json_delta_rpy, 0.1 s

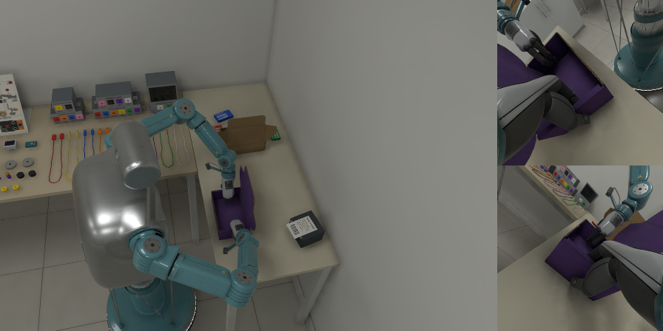R 426 -70 822, 2 18 -98, 16 97 18, 4, tips 16 37 122, 20 56 123, 5 57 122. L 458 132 823, 4 27 -96, 14 95 27, 4, tips 13 -33 124, 17 -52 124, 4 -53 124. Base. Camera 60 -867 2387, 28 56 -78, 92 -38 6

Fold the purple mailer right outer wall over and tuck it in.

{"right": {"position": {"x": 8.5, "y": -2.0, "z": 0.0}, "grip": 0.00}, "left": {"position": {"x": 7.4, "y": -1.9, "z": -0.1}, "grip": 0.00}}
